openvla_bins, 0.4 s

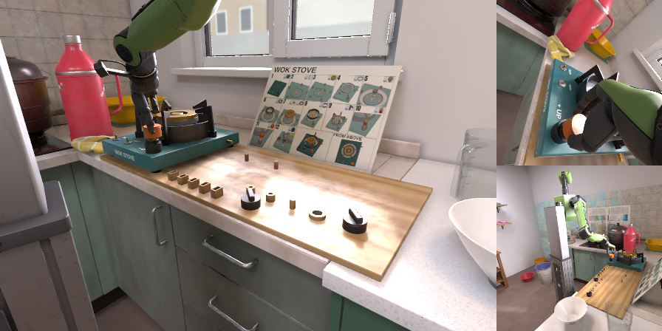R -257 -101 758, 15 90 40, -41 -31 85, 34, tips 15 22 124, 23 70 125, 5 73 125, -10 43 56. Base. Camera 1097, -2 -94 -35

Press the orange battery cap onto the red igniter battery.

125 132 130 128 125 126 51 127 128 128 128 128 128 128 128 128 128 128 128 128 128 128
